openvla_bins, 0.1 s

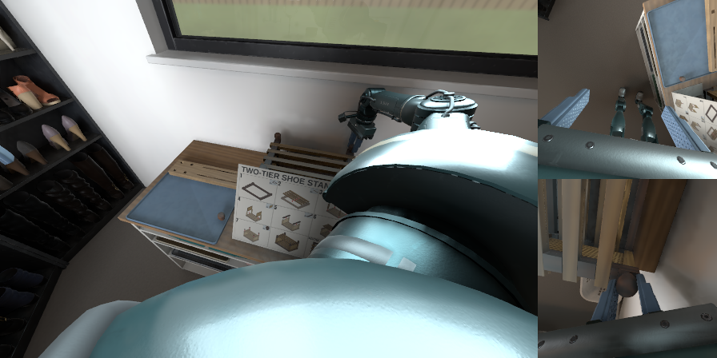R 359 -137 768, 0 68 73, -17 -72 67, 28. L -458 -8 250, 0 68 73, 74 -49 46, 110. Base. Head -42 47. Camera 673, 0 -68 -73

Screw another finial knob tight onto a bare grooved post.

128 128 128 128 159 161 0 128 128 128 128 128 128 255 128 128 128 128 128
